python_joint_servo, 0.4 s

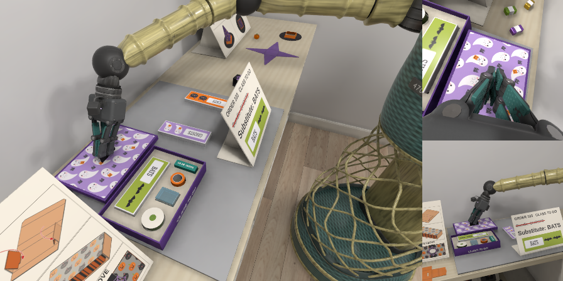R joints 90 26 80 64 110 52 -29, 1011 -40 77, 26 48 -84, 88 -48 0, 3. Torso joints 595. Base. Camera 760 438 561, -7 -70 -71, -99 12 -2
arm.servo_j([1.577, 0.450, 1.400, 1.124, 1.920, 0.900, -0.512])
arm.gripper.move(0.003)
torso.move(0.595)
base.move(0.000, 0.000, 0.000)

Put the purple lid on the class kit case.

arm.servo_j([1.638, 0.469, 1.402, 1.183, 1.920, 0.934, -0.454])
arm.gripper.move(0.000)
